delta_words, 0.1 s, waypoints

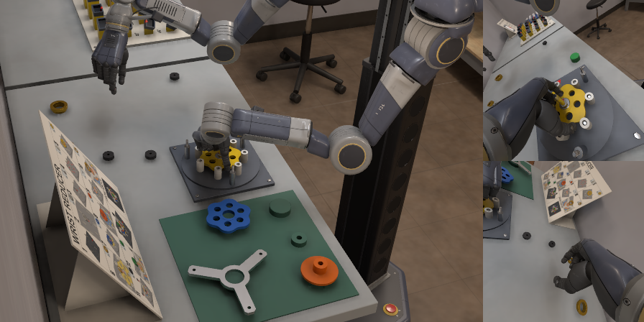R -284 991 1534, 0 100 0, -26 0 -97, 19, tips 15 23 124, 15 71 125, 6 44 74, -10 40 66, -22 39 60. L -8 1089 1367, 17 98 6, 34 -1 -94, 43, tips 16 -7 124, 15 -87 125, 6 -45 63, -10 -43 56, -22 -42 51. Base. Camera 1125, 2 63 78, 100 -4 0

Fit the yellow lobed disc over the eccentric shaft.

R away 1 tipaway 0 open 9t499491501i501510501m499503514r500501499l500500499 L right 1 away 1 tipaway 1 tipleft 1 close 15t500487500i501513500m500500500r500500500l501501501 B500500500
